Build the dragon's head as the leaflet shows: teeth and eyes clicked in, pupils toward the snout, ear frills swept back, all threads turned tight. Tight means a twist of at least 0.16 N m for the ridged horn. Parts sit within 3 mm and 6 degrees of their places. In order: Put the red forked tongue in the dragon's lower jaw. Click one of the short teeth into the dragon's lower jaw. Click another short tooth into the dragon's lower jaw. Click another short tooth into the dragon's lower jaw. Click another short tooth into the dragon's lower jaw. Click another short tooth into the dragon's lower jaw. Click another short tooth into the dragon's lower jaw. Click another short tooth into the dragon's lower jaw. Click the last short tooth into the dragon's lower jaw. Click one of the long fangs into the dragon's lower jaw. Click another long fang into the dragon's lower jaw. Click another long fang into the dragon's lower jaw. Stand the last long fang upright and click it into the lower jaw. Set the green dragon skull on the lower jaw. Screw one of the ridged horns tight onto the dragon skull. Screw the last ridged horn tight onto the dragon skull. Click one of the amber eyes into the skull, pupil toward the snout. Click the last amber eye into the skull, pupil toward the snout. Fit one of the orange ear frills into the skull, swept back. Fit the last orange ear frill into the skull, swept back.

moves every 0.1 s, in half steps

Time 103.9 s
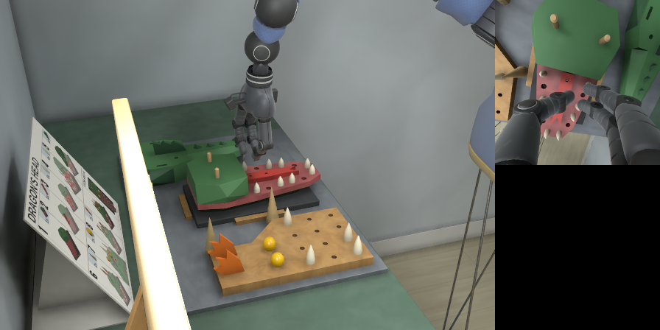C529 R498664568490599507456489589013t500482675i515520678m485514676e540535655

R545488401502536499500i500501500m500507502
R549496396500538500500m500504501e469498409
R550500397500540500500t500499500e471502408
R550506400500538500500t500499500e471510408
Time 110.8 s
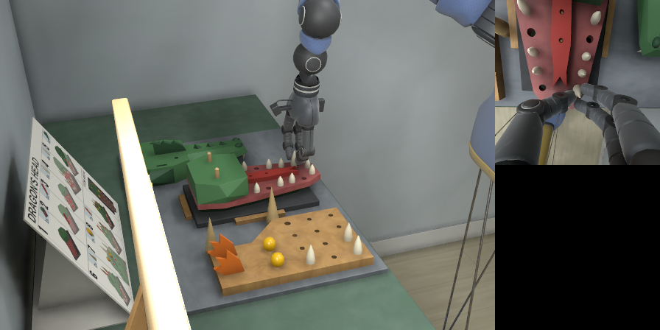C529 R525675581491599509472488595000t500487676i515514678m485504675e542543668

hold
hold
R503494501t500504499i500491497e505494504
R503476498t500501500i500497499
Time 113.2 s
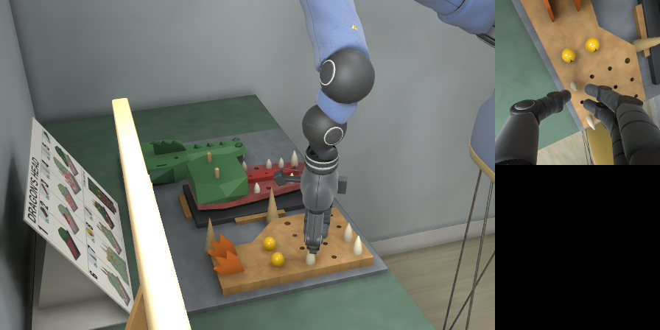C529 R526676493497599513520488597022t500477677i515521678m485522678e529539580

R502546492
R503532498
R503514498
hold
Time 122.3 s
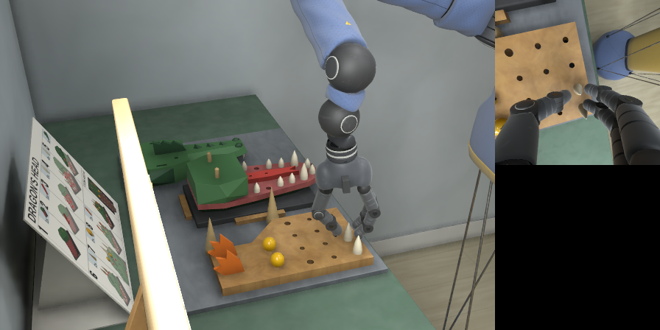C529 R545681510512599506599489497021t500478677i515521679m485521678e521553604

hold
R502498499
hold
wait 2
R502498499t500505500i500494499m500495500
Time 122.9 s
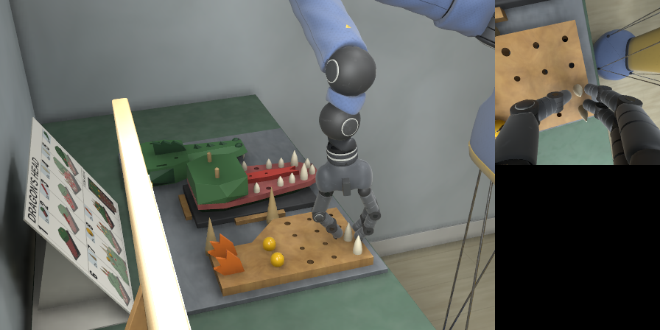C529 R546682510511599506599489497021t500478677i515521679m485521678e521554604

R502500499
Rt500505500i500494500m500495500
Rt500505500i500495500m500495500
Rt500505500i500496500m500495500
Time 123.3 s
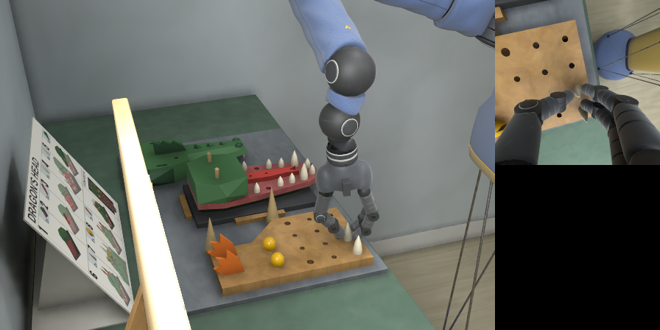C529 R546682510511599506599489497010t500483677i515515678m485516678e521554604

Rt500505500i500499500m500495500
R502498499t500499500m500495500
Rm500495500
Rt500503499i500497499m500499500
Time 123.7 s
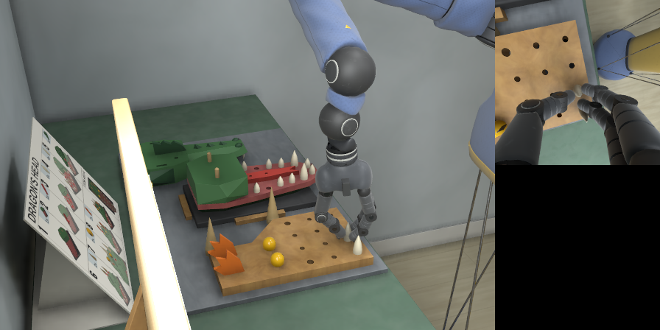C529 R545682510511599506599489497006t500484677i515516679m485510678e521554604

Rt500508497i500495498m500498498
Rt500512496i500492497m500496497
Rt500511496i500491497m500495498
R502494499i500490496
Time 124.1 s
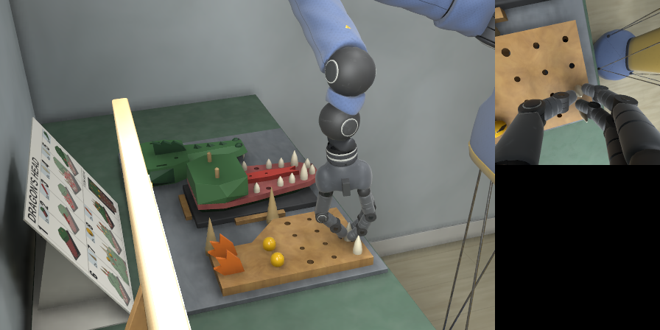C529 R545682510511599506599489497000t500488676i515516679m485506676e521554604

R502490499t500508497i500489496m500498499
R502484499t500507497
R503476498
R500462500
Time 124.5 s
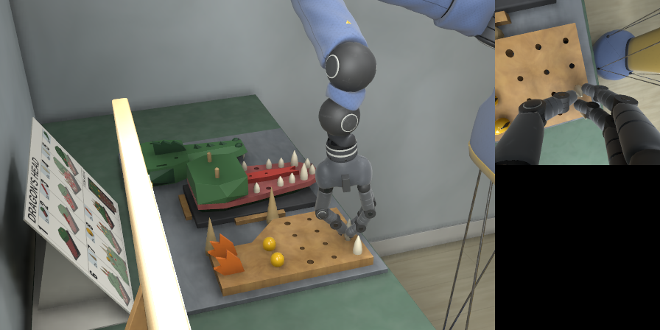C529 R545679510511599505599489497000t500488676i515516679m485504675e521552605

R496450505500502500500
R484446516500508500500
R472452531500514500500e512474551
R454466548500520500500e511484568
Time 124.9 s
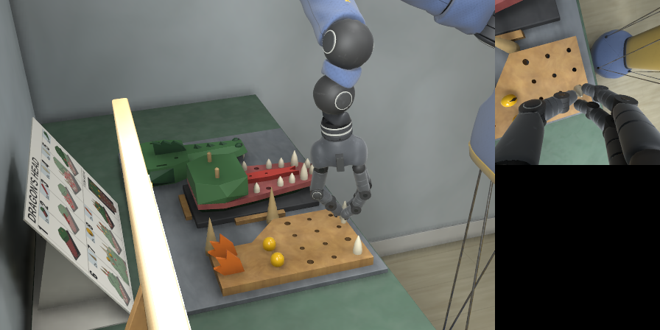C529 R542669514511599505599489492000t500488676i515516679m485504675e524546612

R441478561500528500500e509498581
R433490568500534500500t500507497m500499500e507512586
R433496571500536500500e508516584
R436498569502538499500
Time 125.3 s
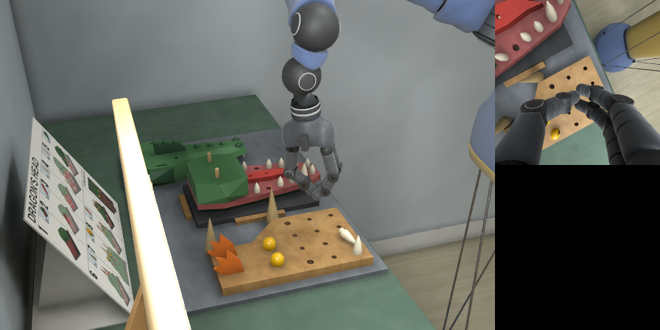C529 R528667528512599501595488470000t500493674i515507675m485506676e526547630

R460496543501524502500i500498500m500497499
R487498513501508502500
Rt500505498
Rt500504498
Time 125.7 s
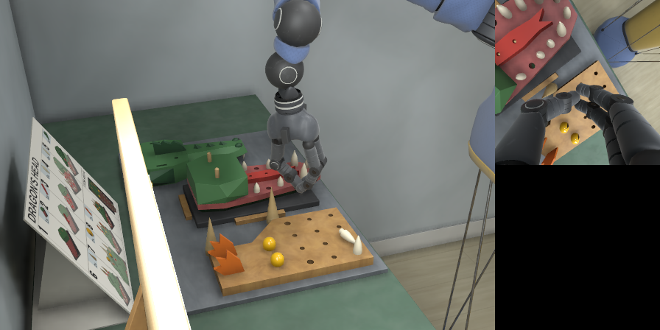C529 R522667533513599500591488459000t500493674i515507676m485505676e527548636

Rt500499501i500503501m500502501
Rt500498501
R502486499t500496501i500504501m500504501
R503472498t500491501i500508501m500509501
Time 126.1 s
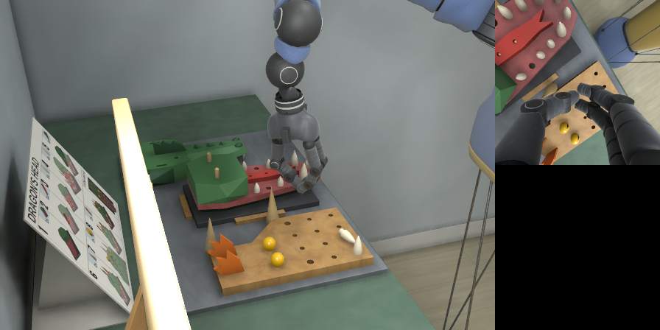C529 R522666534512599500591489460000t500491675i515509677m485507676e527548636

R510466489500502500500t500487501i500511501m500513501
R519472477t500488501i500511501m500512501
R533482454500504500500m500508501
R549492433500508500500e489498446
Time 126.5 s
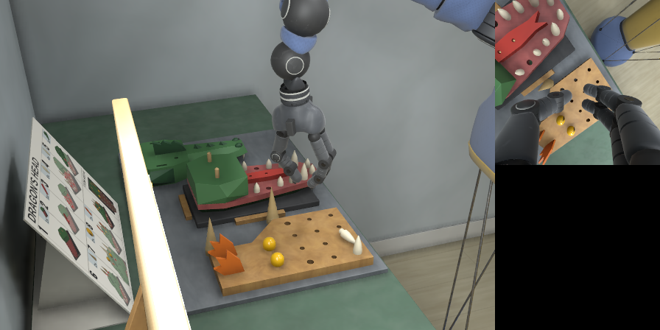C529 R526660529512599500590489458020t500478677i515521678m485520678e527545633

R559498420500512500500i500501500
R564500413500514500500
R564510415500514500500
R561522419500512500500e484522423
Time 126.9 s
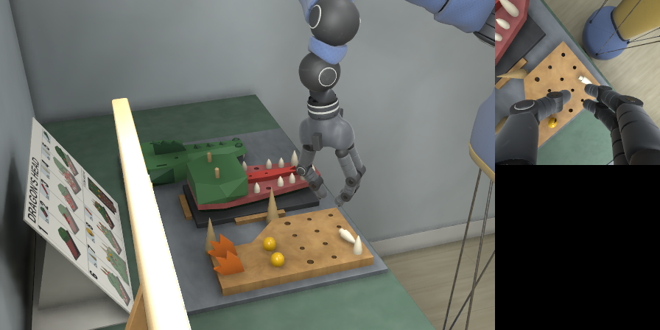C529 R539661512512599499586489450022t500477677i515522678m485521678e524546617

R552540431499512498500e484532430
R542558445499510498500
R527568467
R513568483498502501500
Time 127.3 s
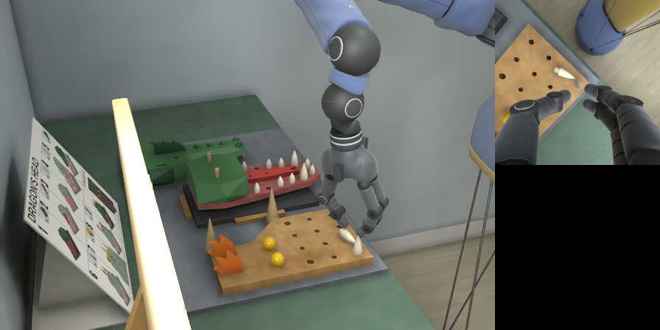C529 R547673500513599499582489444022t500477677i515522678m485521678e521554603

R506554494
R503540498
R503522498
hold
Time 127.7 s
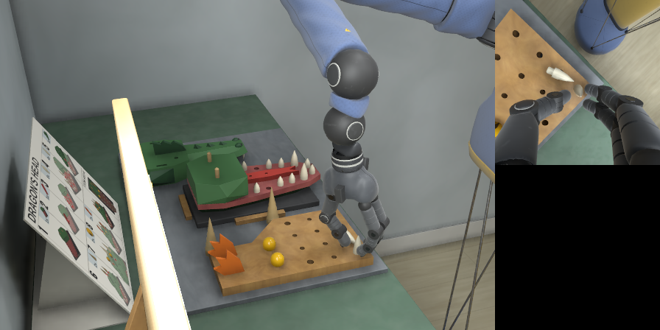C529 R548682499512599498582489444022t500477677i515522678m485521678e518561601

hold
hold
Rt500502500i500498500m500499500
Rt500505500i500495500m500495500
hold
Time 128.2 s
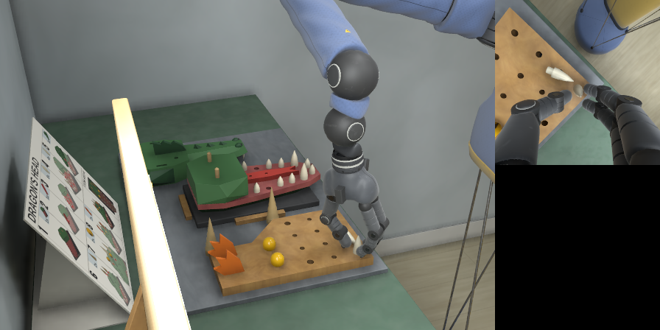C529 R548682499512599498582489444017t500480677i515519678m485519678e518561601

Rt500505500i500495500m500495500
Rt500505500i500495500m500495500
Rt500505500i500495500m500495500
Rt500505500i500495500m500495500
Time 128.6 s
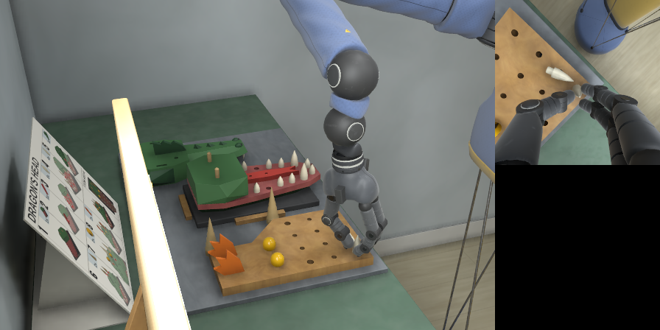C529 R548682499512599498582489444007t500485677i515515679m485513678e518561601

Rt500499500i500500499m500495500
Ri500500499m500495500
Rt500502499i500497499m500499500
Rt500507498i500494499m500498499
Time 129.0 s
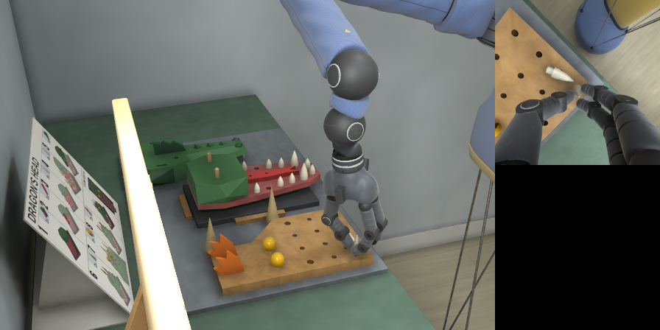C529 R548682499512599498582489444005t500484677i515515678m485509678e518561601

Rt500511497i500492498m500497498
Rt500511495i500490496m500495497
R502496499t500510496
R502492499i500488496
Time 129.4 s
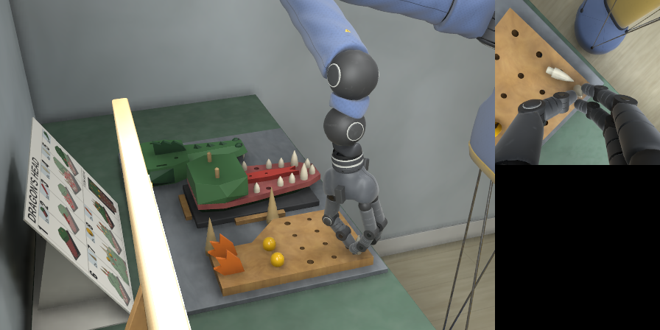C529 R548682499512599498582489444000t500488676i515516679m485505675e518561601

R502486499t500508497
R503480498e505486504
R500464500e508474509
R498446504e510466517
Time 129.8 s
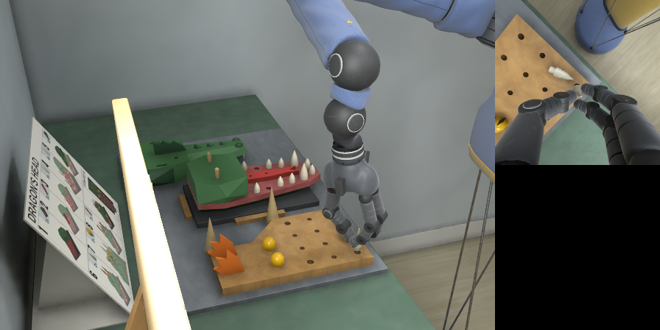C529 R547676499512599498582489444000t500488676i515515679m485504675e520558602

R485438518500502500500e513462534
R472444535502504499500
R457456556502506499500
R443472572500508500500
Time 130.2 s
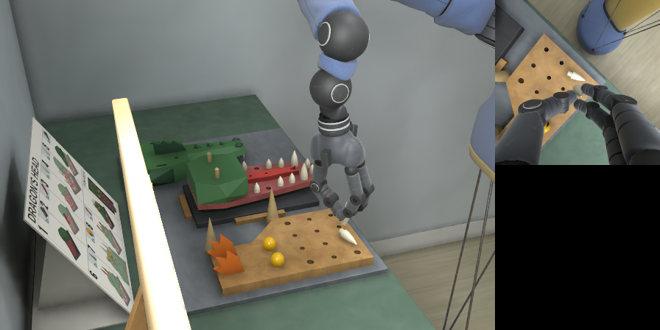C529 R540666509512599498580489441000t500488676i515515679m485504675e522550613

R434484581500510500500
R434492584500510500500e512502591
R433498582502510499500e514502582
R433498582503510501500e516504577
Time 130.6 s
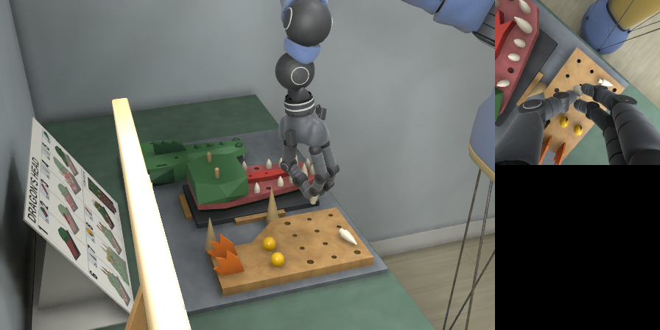C529 R525665527513599496575488435000t500488676i515515679m485504675e525550632

R433498582501512502500e517508576
R434498584501510502500e523496573
R435498583501510502500e530472559
R439496574501508502500e528474546
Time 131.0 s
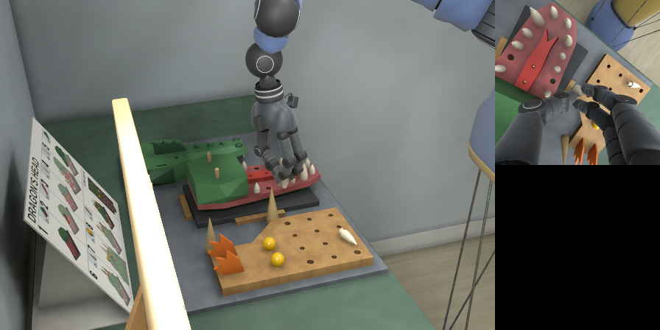C529 R511665545512599495570488430000t500488676i515515679m485504675e530548647

R450502560501506502500e516496539
R462514546e506512529
R480522528503502501500
R492526510
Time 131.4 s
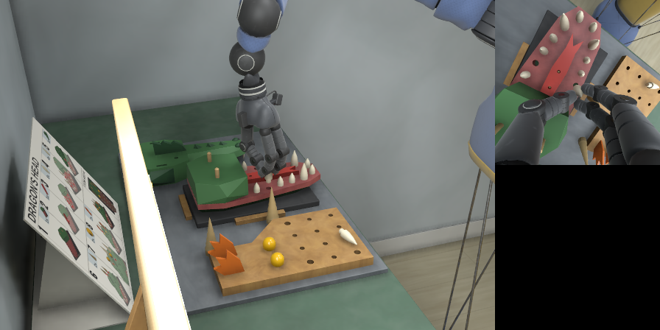C529 R503669554512599496568488428000t500488676i515515679m485504675e532548654

R500520500
hold
hold
R503496498
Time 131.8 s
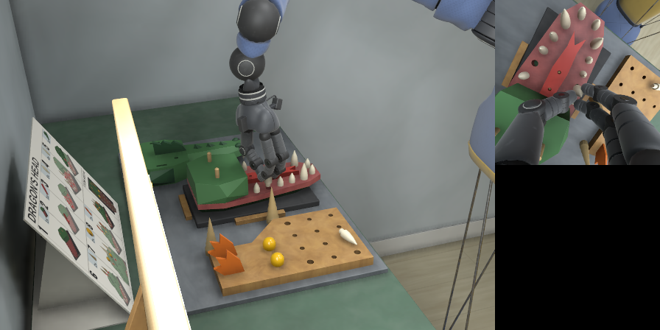C529 R503671554512599496568489428000t500488676i515515679m485504675e532550653

hold
R502500496
R504504495t500508497i500487495
R505506497
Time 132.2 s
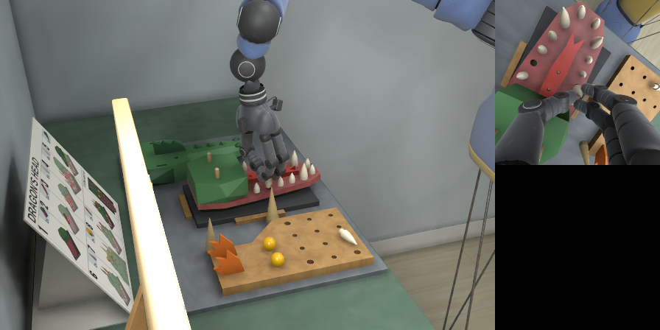C529 R503672553512599496568489428000t500488676i515515679m485504675e531550653

R503504498
R503504498
R503504498
R502504499
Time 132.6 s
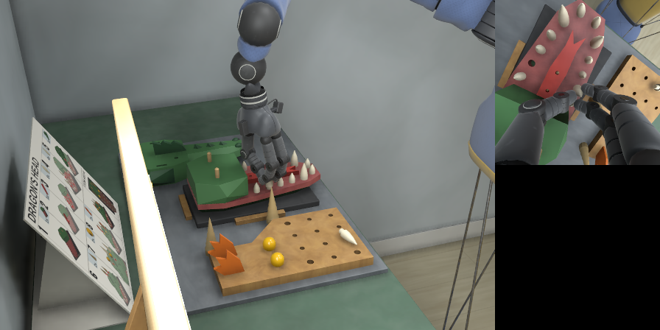C529 R504673553512599496568489428000t500488676i515515679m485504675e531551653

hold
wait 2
R503498498
R503502498
R503506498
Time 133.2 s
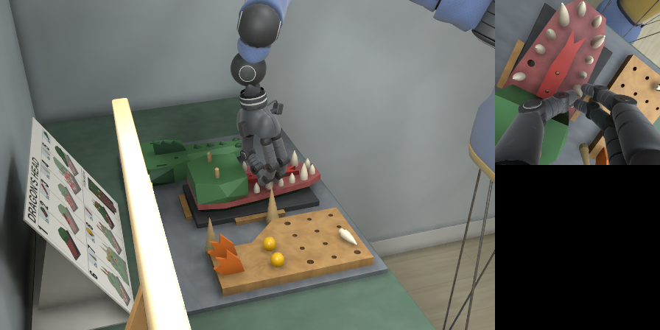C529 R504674554512599496568489428000t500488676i515515679m485504675e531552653

R502508499
R502508499
R503508498
R503510498
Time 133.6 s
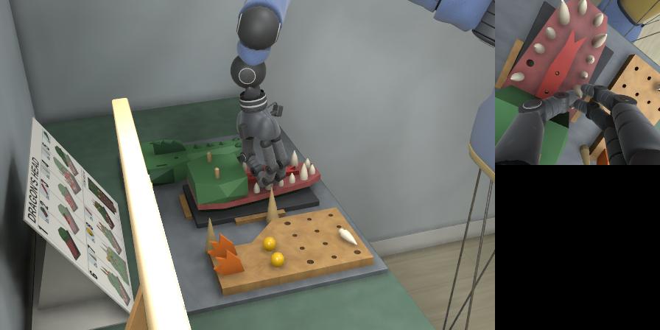C529 R504675554512599496568489428000t500488676i515515679m485504675e530553653

R503514498
R503514498
Rt500509496i500490496
hold
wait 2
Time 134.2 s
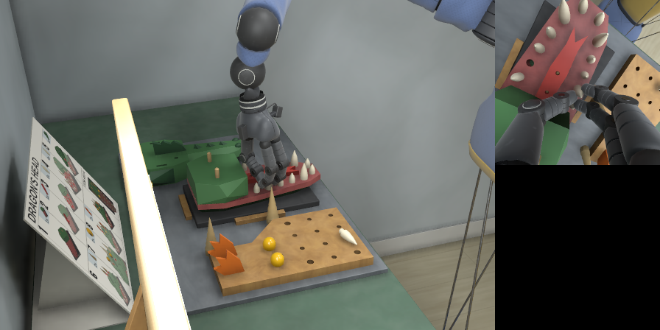C529 R503676554512599496568489428000t500488675i515516678m485504675e530553653

R505494497t500505498i500493498
R505476497t500501500i500498500e507490508
R505454497t500499500i500501500m500501500e512478509
R506438494498502501500t500498499i500502499m500503500e516468507
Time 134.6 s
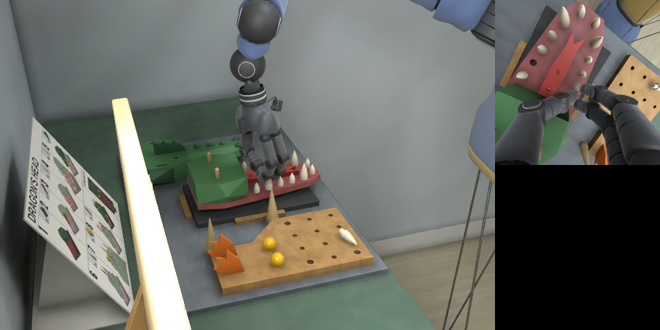C529 R503670553512599496568489428000t500488676i515515678m485505675e531551653

R519452484500510500500t500494500i500506500m500509501
R531474470501522502500t500489500i500509500m500516502
R545492454502538503500t500490501i500506500m500515502
R556498445502552503500m500511502
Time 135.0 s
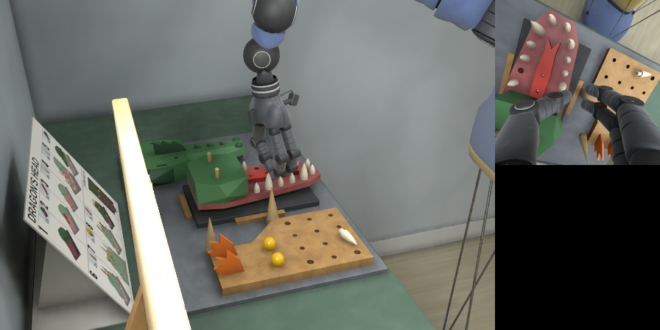C529 R511665546509599494552490415022t500477676i515523678m485519677e532548652

R559498443504560502500i500501500e486512476
R557496447504562502500m500503501e487506470
R552496450502562503500t500499500e488506468
R548498452504560502500e486506464
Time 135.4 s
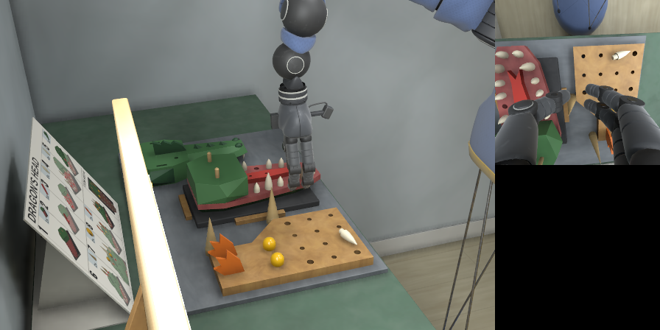C529 R522665536503600494510494401025t500475676i515523678m485523678e529549645

R548500452503560501500e484506458
R548500452503562501500
R548498452504562502500
R550498451504562500500e494480436
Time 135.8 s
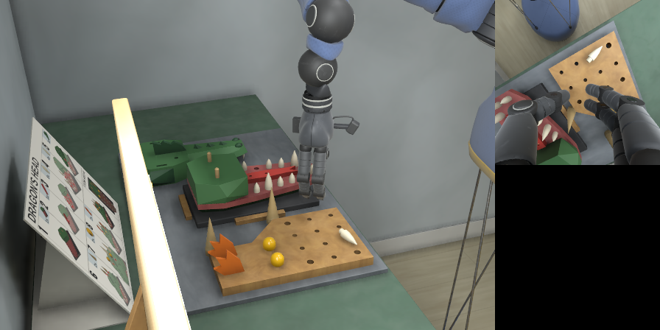C529 R531665526500600496465496406026t500475676i515523678m485523678e526549634

R553496448504560500500e502460426
R553496445504560500500e500472426
R556498445504556500500e493496430
R553502448503550498500e490508436
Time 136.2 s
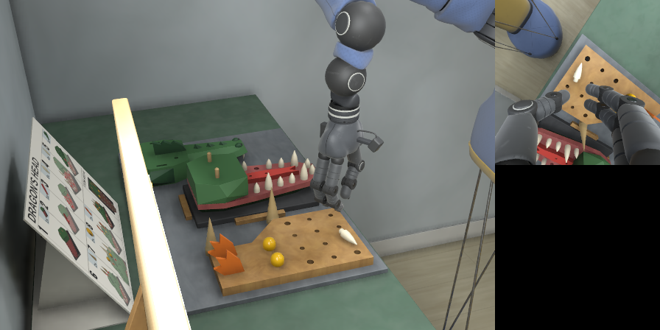C529 R543665515499600500430499429026t500475676i515523678m485523678e526543617

R541510459502534499500
R527524475502520499500
R515544486500510500500
R506556494
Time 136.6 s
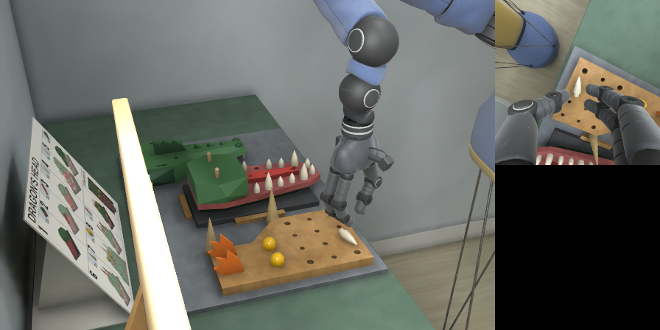C529 R547672510500600501420500439026t500475676i515523678m485523678e523547608

R502552499
R502536499e488528500
R503518498e496512500
R503504498500500500500e498504504
